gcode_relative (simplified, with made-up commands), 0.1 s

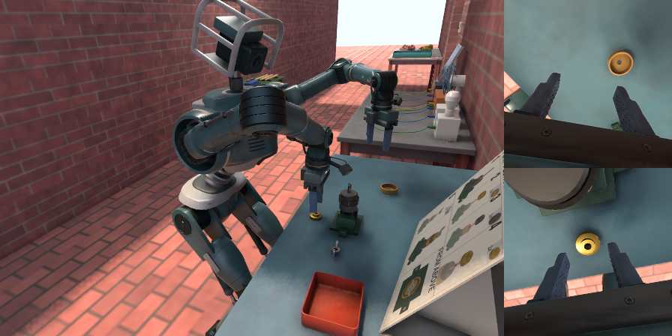R 323 -53 50, 0 0 -100, 10 -99 0, 51. L 420 252 152, 0 -1 -100, 79 -61 1, 70. Base. Camera 619 -831 544, -50 76 -41, 85 53 -5

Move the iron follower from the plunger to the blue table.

T1 G91 G1 X0.5 Y0.5 Z21.3
